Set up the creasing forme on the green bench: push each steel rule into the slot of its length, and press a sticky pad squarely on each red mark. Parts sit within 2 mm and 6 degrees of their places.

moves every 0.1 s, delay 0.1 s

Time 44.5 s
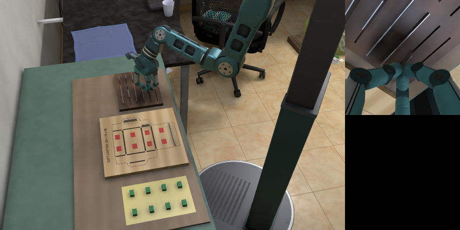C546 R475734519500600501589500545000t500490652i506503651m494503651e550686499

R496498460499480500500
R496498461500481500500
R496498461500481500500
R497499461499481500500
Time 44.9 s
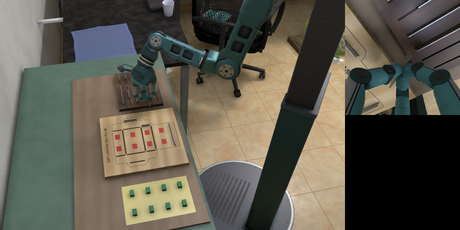C546 R473733503500600501573500568000t500490652i506503651m494503651e549686497

R497500461499481500500
R497500461499481500500
R496500461499481500500
R496500461499481500500
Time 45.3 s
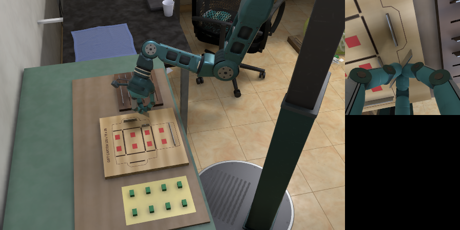C546 R471733486500600500552500586000t500490652i506503651m494503651e546685494

R496500460500481500500
R497501461500481500500
R497501461499481500500
R497502461499481500500
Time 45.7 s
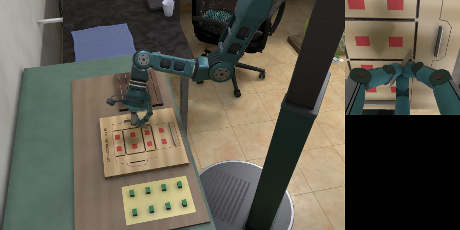C546 R470733468500600500523500597000t500490652i506503651m494503651e539684490

R496502461499481500500
R496502463500481500500
R497502466500481500500
R498502472499482500500
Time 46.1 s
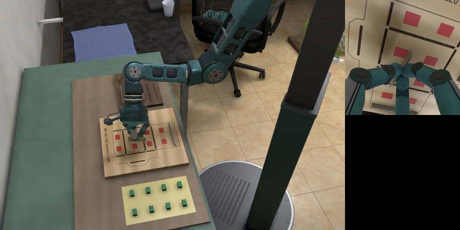C546 R468734454500600501499499600000t500490652i506503651m494503651e533681485

R498502480499484500500
R499505489499489500500
R499511495
R500512499
